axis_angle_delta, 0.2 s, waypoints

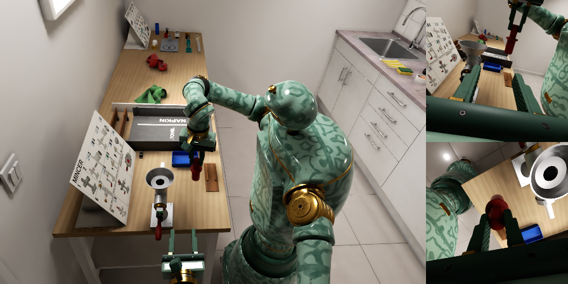R 388 -5 1126, -1 0 -100, 98 -22 -1, 22. L 432 232 1060, 1 -100 0, -100 -1 0, 50. Base. Camera 440 691 1811, -11 -75 -65, -99 7 8

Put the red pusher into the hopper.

right position: 4.6 -0.1 3.8; rotation: -0.02 -0.12 -0.99 4.3; gripper: 0.0
left position: 0.0 0.0 0.0
base: 0.0 0.0 0.0
